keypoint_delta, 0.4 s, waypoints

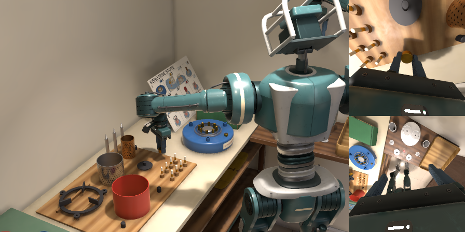R 593 584 1890, 0 100 0, 99 0 12, 110. L -91 1041 1687, 0 100 0, -50 0 86, 29. Base. Camera 1101, -1 46 89, 100 3 0

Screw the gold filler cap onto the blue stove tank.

R500500500 L587469530515500476485501524 B500500500
